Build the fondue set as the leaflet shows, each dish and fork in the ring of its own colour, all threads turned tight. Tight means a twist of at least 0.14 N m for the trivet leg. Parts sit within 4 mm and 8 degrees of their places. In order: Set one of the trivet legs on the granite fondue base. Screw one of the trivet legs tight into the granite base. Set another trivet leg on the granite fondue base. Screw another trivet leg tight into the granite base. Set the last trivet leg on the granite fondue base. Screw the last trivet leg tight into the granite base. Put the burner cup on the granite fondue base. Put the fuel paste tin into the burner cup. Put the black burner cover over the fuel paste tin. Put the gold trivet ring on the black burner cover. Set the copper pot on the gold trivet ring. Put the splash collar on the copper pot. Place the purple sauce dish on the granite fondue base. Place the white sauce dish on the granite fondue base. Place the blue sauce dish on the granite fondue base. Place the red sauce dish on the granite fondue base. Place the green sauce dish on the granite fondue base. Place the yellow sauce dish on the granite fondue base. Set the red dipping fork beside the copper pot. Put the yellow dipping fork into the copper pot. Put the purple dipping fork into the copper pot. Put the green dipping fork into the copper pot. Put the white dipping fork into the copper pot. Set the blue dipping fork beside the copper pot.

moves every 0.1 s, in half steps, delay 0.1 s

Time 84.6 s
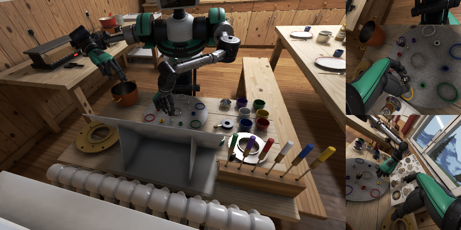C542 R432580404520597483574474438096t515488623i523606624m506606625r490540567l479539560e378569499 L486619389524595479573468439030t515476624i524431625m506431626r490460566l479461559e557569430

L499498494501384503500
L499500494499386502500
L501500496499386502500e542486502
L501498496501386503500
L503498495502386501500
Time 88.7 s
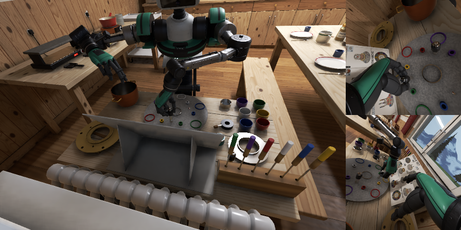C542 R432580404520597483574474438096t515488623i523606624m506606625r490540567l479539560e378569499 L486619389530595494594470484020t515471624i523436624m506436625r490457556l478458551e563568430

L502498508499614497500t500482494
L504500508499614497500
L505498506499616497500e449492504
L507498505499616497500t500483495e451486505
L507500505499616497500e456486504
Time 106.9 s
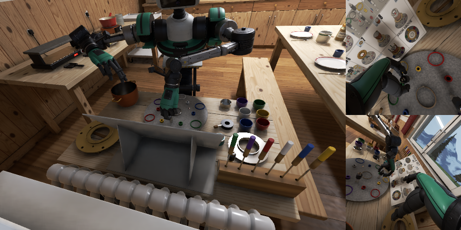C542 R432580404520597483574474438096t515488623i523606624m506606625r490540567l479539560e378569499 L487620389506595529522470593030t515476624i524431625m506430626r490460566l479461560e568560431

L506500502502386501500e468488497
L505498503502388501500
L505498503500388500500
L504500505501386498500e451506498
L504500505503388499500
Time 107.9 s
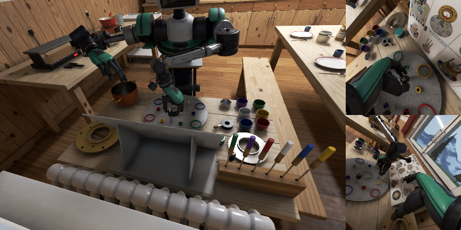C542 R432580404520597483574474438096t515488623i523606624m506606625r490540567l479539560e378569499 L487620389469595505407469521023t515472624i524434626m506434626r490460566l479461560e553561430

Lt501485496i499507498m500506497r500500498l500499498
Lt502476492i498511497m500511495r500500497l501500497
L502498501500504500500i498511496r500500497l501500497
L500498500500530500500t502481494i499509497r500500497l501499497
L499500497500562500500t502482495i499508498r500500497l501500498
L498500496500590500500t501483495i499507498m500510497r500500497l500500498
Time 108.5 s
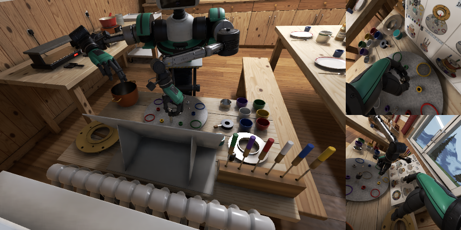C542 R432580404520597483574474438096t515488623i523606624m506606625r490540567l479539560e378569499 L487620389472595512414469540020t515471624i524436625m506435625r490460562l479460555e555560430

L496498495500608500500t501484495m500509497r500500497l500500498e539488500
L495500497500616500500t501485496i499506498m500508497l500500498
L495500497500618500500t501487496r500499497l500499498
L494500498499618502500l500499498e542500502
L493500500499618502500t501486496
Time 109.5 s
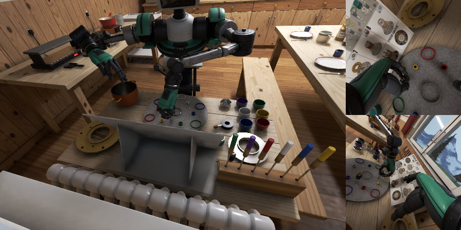C542 R432580404520597483574474438096t515488623i523606624m506606625r490540567l479539560e378570499 L486620389525595518576469557020t515470624i524437625m505435625r490458556l478459551e569563431

L497498505500618500500t504465484i497516494m500518492
L497498508500618500500t504464483i498517494m500519491e468516497
L497498508500618500500e458510498
L500498507499620497500e451506498
L502498508499620497500
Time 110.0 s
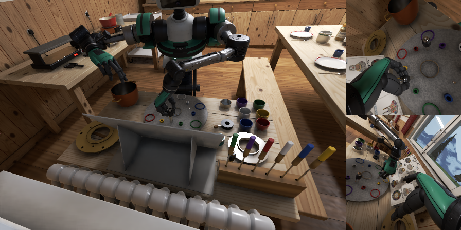C542 R432580404520597483574474438096t515488623i523606624m506606625r490540567l479539560e378569499 L486620389527595486588470462019t516470624i525438625m507435625r490457556l478458551e561568430

L502498508499618497500
L504498508501616496500e444494503
L504498505501602496500e451490505
L504498505501584496500
L504498505499550497500
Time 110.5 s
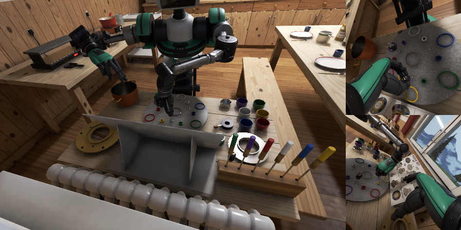C542 R432580404520597483574474438096t515488623i523606624m506606625r490540567l479539560e378569499 L486620390505595470522469407018t520470624i525437625m507436625r490457556l478458551e550567431

Lt498464483
hold
hold
Lt495464483i496516494m498517492
hold
L502498501498502496500
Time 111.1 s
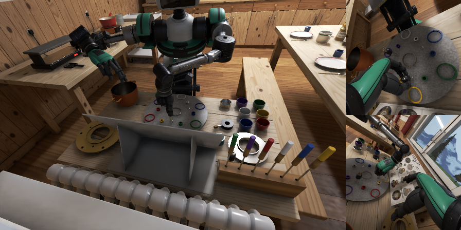C542 R432580403520597483574474438096t515488623i523606624m506606625r490540567l479539560e378569499 L486620390503595470514470406018t519470624i524437625m505437625r490457556l478458551e549567431

L499498502498510496500
L499498502498518496500
L501498503498522499500
L501498503498522499500t495465484
hold
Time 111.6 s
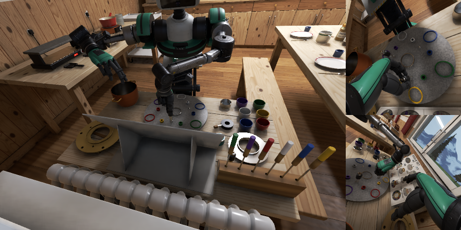C542 R432580403520597483574474438096t515488623i523606624m506606625r490540567l479539560e378569499 L487620390499595469503469405017t519469624i523437625m504438625r490457556l478458551e548567431

hold
L499498502497502498500t494465483
hold
Lt493465483
L499498502497510498500
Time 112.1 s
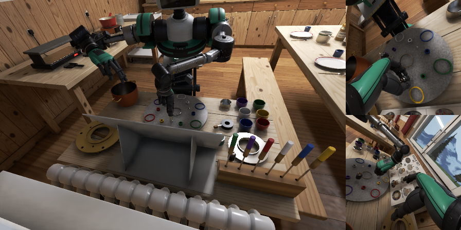C542 R432580404520597483574474438096t515488623i523606624m506606625r490540567l479539560e378569499 L487620390498595469499469405017t519469624i523437625m503438625r490457556l478458551e548567431

L499498502497520498500t492465483m502517491
L501498503497524498500
L501498503499522497500
Lt490465483
L499498502497506498500
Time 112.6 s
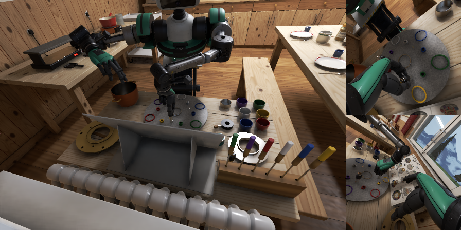C542 R432580403520597483574474438096t515488623i523606624m506606625r490540567l479539560e378569499 L487620390494595470485470406018t519470624i524437625m504437625r490457556l478458551e547567431

hold
hold
L502498501498520496500e494490501
L502498501498540496500
L502498501497546498500
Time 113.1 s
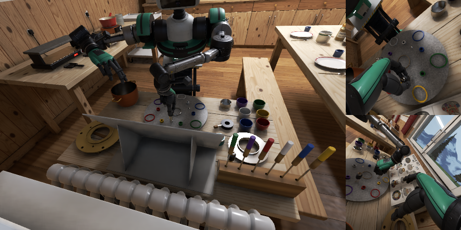C542 R432580404520597483574474438096t515488623i523606624m506606625r490540567l479539560e378569499 L487620390490595471473469409017t521469624i524437625m504438625r490457556l478458551e546566431

L502498501497542498500
L503498499497526498500t489465483m501516492
L503498499497512498500
hold
hold
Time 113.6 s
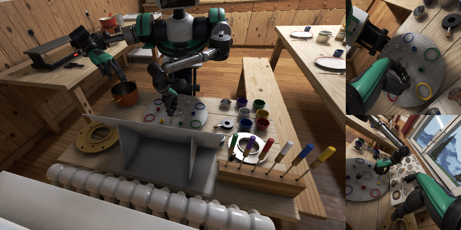C542 R432580404520597483574474438096t515488623i523606624m506606625r490540567l479539560e378569499 L486620390484595474456469416016t511468623i524436625m506439625r490457556l478458551e545566431

Lt498474490i498513496m500511495
Lt510509505i499502499m499500499
Lt508522510i500496501m499496502
Lt508522508i500496500m499495501
Lt508521507i500496501m499496501
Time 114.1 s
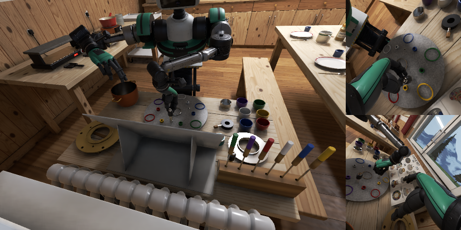C542 R432580404520596483574474438096t515488623i523606624m506606625r490540567l479539560e378569499 L486619391485595473455469417007t503459620i523435625m505438625r490457556l478458551e546565431

Lt510514504i500496500m500496500
Lt510509501i500495500m500495500r500501501l500501501
L502498501t508507501i500495500m501495500r500500503l500501504
Lt504504500i500498500m501496500r500501504l500501503
Lt500500501i500502500r500501503l501501505
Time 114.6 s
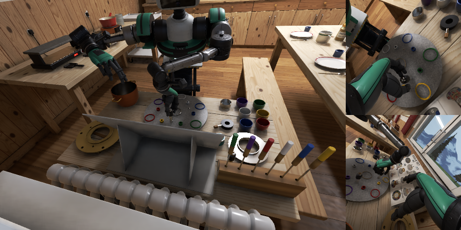C542 R432580404520597483574474438096t515488623i523606624m506606625r490540567l479539560e378569499 L487620390485595472455468416033t517477624i523429625m506431625r490457559l478460554e546566431

L500496500t498499500r500503504l501501504
L500486500r500502504l501501504
L500472500t499499500r500502503l500500502
L500458500r500500502l500500502
L500450500r500500502l500500501
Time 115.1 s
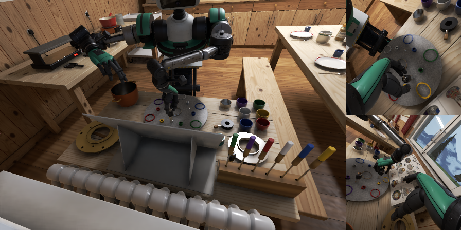C542 R432580404520597483574474438096t515488623i523606624m506606625r490540567l479539560e378569499 L487616390485595472455468416030t515476624i523431625m506430625r490461564l479461559e546564431

L502442501e499468502
L499440502e496464502
L500450500e493470503
L500468500e496480502
L500484500e499486502
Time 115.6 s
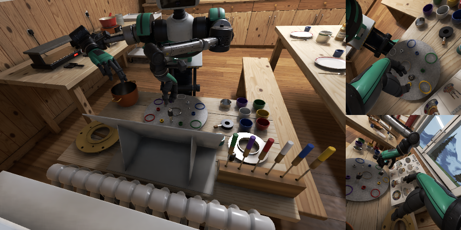C542 R432580404520597483574474438096t515488623i523606624m506606625r490540567l479539560e378569499 L487602390485595472455468416030t515476624i523431625m506430625r490460566l479461560e545556432

hold
hold
B499500500
B492502501
B481505503
B476507503
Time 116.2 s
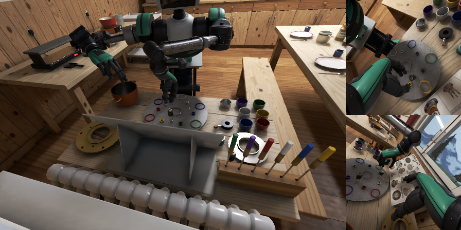C542 R432581405520597484574474438096t515488623i523606624m506606625r490540567l479539560e379570502 L487602391485595473455469416030t515476624i523431625m506430625r490460566l479461560e546555435

B481505502
hold
hold
hold
hold
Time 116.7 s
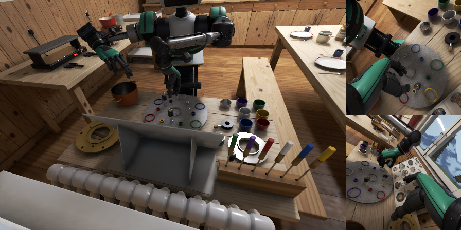C542 R435581411520597484574474438096t515488623i523606624m506606625r490540567l479539560e381570506 L490602397485595472456469416030t515476624i523431625m506430625r490460566l479461560e548556440

hold
hold
L500500500
hold
hold
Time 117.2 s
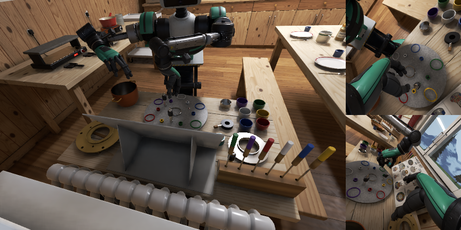C542 R436580411520597484574474438096t515488623i523606624m506606625r490540567l479539560e381570506 L491602398485595472456468416030t515476624i523431625m506430625r490460566l479461560e549555440

hold
L515498496500490500500t500499500m500501500
L528500488503480499500t500495499i500501500r500499500
L546502478506464499500t500499500
L557500474507450497500t500495499i500502500m500502500l500500499
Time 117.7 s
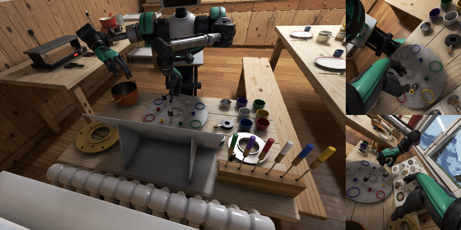C542 R436580411520597483574474438096t515488623i523606624m506606625r490540567l479539560e381570506 L493601397487595472462469413028t515474624i523431625m506431625r490460566l479461560e550556440

L561500471508440498500t500502500i500500501m500501500r500500501l501500500
L559498470508434498500i500499500
L558500469510432500500e528504498
L553500469510432500500e527502499
L549500468508432503500e530504499
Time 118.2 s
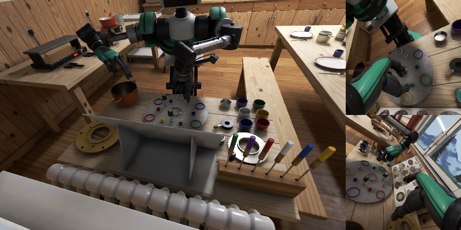C542 R436580411520597483574474438096t515488623i523606624m506606625r490540567l479539560e381570506 L510602388504597478517478404028t515475624i523432625m506432625r490460566l479461560e559558439

L546500468508430503500e533508498
L544498467508430506500e536506500
L543502466508432506500e536508500
L541500465505432506500e544506503
L538500466504432508500e550508505
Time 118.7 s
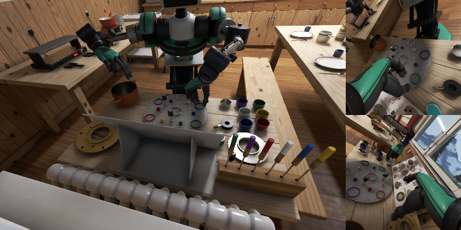C542 R436580411520597483574474438096t515488623i523606624m506606625r490540567l479539560e381570506 L522602380510599491571486431028t515475624i523431625m506432625r490460566l479461560e568560439

L537498464503432509500e553508507
L535500463503432509500e555510508
L534500461502432508500e558508511
L533500459500432510500e559508514
L529500457499432512500e555506516
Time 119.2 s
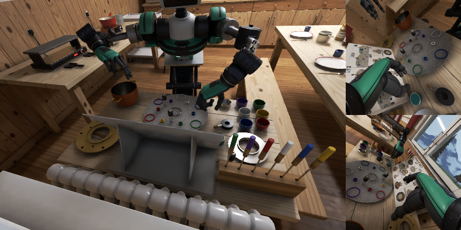C542 R436580411520597484574474438096t515488623i523606624m506606625r490540567l479539560e381570506 L530602372507600499598493479028t515475624i523431625m506432625r490460566l479461560e579561440

L527498458498432511500
L523500455496432509500
L520500453496432509500
R500500500 L517502451494432508500
L513500449493430507500
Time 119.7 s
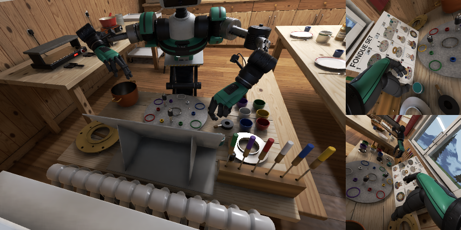C542 R436580411520597484574474438096t515488623i523606624m506606625r490540567l479539560e381570506 L537602359497600499589503545028t515475624i523431625m506432625r490460566l479461560e592563445

L510500446493432507500e513486506
L510500444491432506500e500480500
L510504439489432505500e486480493
L508504435489432505500
L509510434491438503500
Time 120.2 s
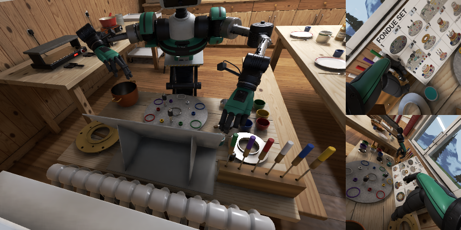C542 R436580411520597483574474438096t515488623i523606624m506606625r490540567l479539560e381570506 L540603343494599490546512588028t515475624i523431625m506432625r490460566l479461560e591559444

L509516438491446499500
L506520453492458497500
L502520472494472498500
L501514488496486499500
L501506496
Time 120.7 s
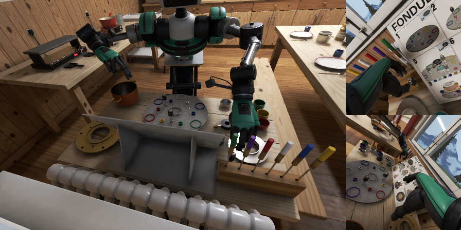C542 R436580411520597484574474438096t515488623i523606624m506606625r490540567l479539560e381570506 L542607331498599483510517598028t515475624i523431625m506432625r490460566l479461560e580560441

hold
hold
hold
L501510496
L501524491501498498500
